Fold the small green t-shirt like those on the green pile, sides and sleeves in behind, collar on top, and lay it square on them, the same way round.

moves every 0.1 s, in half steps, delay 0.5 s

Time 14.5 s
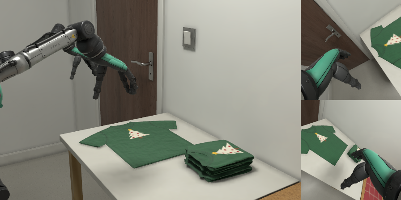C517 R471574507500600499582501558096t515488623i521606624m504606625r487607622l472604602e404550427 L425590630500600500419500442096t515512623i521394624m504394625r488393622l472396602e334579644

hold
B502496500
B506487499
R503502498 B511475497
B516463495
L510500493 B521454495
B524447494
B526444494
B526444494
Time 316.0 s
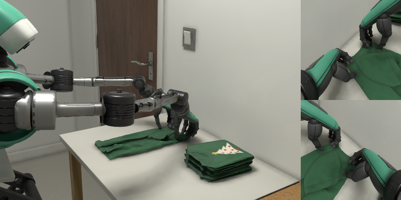C517 R531640577483598509566505575030t515525625i521569626m504569625r487570621l472572609e477579484 L516640605504598482402500480030t515476624i521431625m504431625r487430622l473429609e406590605

hold
hold
R500502500
R500504500
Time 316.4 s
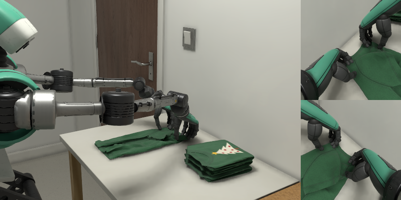C517 R531641577483598509566504575030t515525625i521569626m504569625r487570621l472572609e477579485 L516641605504598483402500480030t515476624i521431625m504431625r487430622l473429609e406591604

R500504500 Lt500500501m500498501
R500504500
Rm500500501 Lr501500500
hold
Rt499499500 Lt500501500
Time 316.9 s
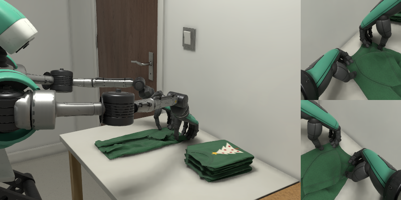C517 R531642577483598510566504575030t515525625i521569626m504569625r487570621l472572609e477579485 L516641605504598483402501480030t515476624i521431625m504431625r487430622l473429609e406591604

hold
Rt500503500i500496500m500497500r500497500l501497500 Lt500496500i500502500m500501501r499503500l500502500
R497504500t500505500i500494500m500495500r500495500l501495500 L497506500t500494499i500505500m500504500r499505500l500505500
Rt500505500i500494500m500495500r500495500l500495500 L496506498t500494499m500505500
R496504498t500505500i500494500m500495500r500495500l500495500 L496506498t500494500i500505500m500505500r500505500l500505500
R496504498t500505500i500494500m500495500r500495500l500495500 L494506499i500505500m500504500r500505500l500505500
R496502498t500505500i500494500r500495500l500494500 L494506499498498501500i500505500m500504500r500505500l500505500
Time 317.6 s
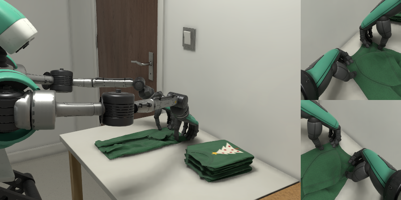C517 R531642577483598510567504575029t515525625i521568626m504569625r487569621l472571609e477579485 L516641605504598483402501480029t515475625i521431625m504431625r488431622l473429609e406591604

R496502498t500506499i500493499m500495500r500495500l500494500 L496506498t500495500i500505500m500504501r500505500l500505500
R496504498t500506499i500493499m500495500r500495500l500494500 L496506498t500494500i500505500m500504501r500505500l500506500
Rt500506500i500494500m500495500r500495500l500494500 L494506499t500494500i500505500m500504501r500505500l500506500
R498504497i500495500m500495500r500495500l500494500 Lt499493499i500506500m500505500r500505500l500506500
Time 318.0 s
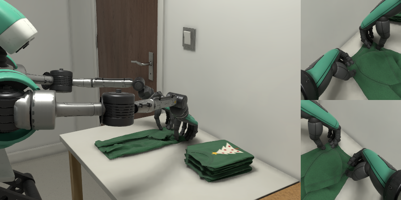C517 R530642577483598510567504575016t515530625i521559626m504562625r487562622l472564609e478579484 L515641604504598483402501480015t515468625i521438625m504437625r487438622l473436609e405591605

Rt499506500i500494499m500495500r500495500l500494500 Lt499493499i500506500m500505500r500505500l500506500
R499504498t499508499i500494498m500494500r500495500l500494500 L497506500t499492499i500507499m500505500r500505500l500506500
Rt499504499m500494499r500495500 Li500508498m500503500r500506500l500505500
Ri500497499m500493499r500495500 Lt500490497m500502499r500505500
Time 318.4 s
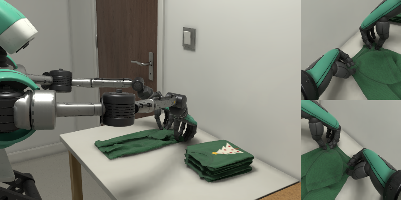C517 R529642577483598510567504575006t516534625i521553626m504558626r487556622l472556610e478579483 L514640604504598482402501479005t516463625i521443626m504442625r487444622l472444610e404591606

Ri500498499m500493499 Lt502476490i499514495m500506497
Rt500507498m500498499 Lt504464482i498520491m500510495
Rt501521494i499492497m500496497 Lt504462480i497522490m500510495
Rt503533486i498485493m501493495
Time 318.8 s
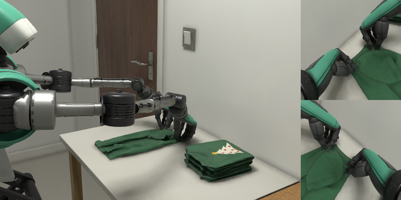C517 R529642576483598510566504575003t515535626i521550626m504553626r487550622l472549610e478578482 L514640604504598482402501479001t515462626i522447626m504445626r487450622l472450610e404591606

Rt504540480i497480490m501490494 Lm501509496
Ri498479490 Li498523489
hold
hold
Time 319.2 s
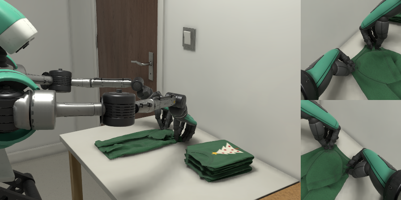C517 R529642576483598510566504575001t515536625i522551626m504552626r487547622l472549610e478578482 L514641603504598482402500479000t514459625i520446627m503447625r487453622l472451610e404591606

hold
R500504500m501489495 Li497517492
hold
Ri497478490
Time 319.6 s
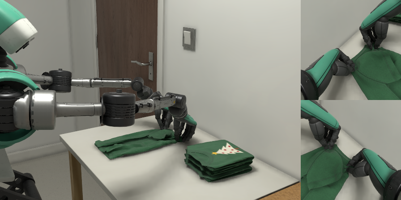C517 R529642576483598510566504575000t514539625i522552626m504552626r487547622l472549610e478579482 L514640603504598482402500479000t515455624i522452625m503446625r487453622l472451610e404591606

Li497518491m502512495
hold
hold
R499492498502500499500 L498498501t506468483
R499482498503502498500 L498488501
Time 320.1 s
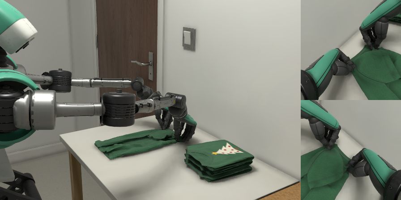C517 R529642576483598510566504575000t514539625i522552626m504552626r487547622l472549610e478578482 L514640603504598482402500479000t514454623i522452625m503445625r487453622l472451610e404591606

R499474498505502496500 L497480500
R496472498 L494474499
R495470496503500498500 L493472497
R495472496 L493474497e494484512
